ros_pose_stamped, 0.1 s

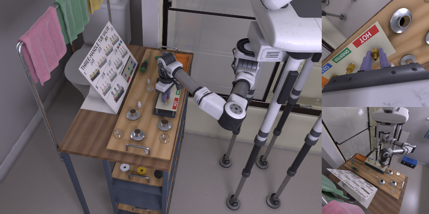R 615 78 92, -1 0 -100, 56 83 0, 21. Camera 663 1103 1096, -2 -69 -72, -100 1 2
pose: {position: {x: 0.6150, y: 0.0784, z: 0.0918}, orientation: {x: -0.295, y: -0.956, z: 0.001, w: 0.004}}
gripper: {position: 0.0215}

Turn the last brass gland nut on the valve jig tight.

pose: {position: {x: 0.6158, y: 0.0794, z: 0.0931}, orientation: {x: -0.311, y: -0.951, z: 0.000, w: 0.004}}
gripper: {position: 0.0315}
